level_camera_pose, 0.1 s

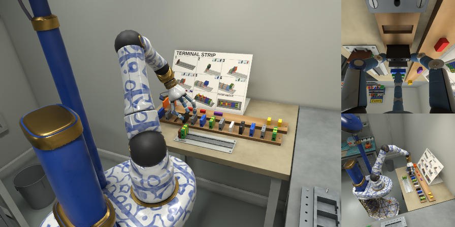R 26 616 1021, 42 89 -21, 79 -24 57, 57, tips 0 -37 147, 32 19 147, -31 18 147. Base. Camera 675, -5 51 86, 100 9 0
R507654505542589479579476557057t500500500i500500500m500500500 B500500500

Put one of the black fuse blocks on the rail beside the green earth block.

R507654505542589479579477557050i499498500m507496500
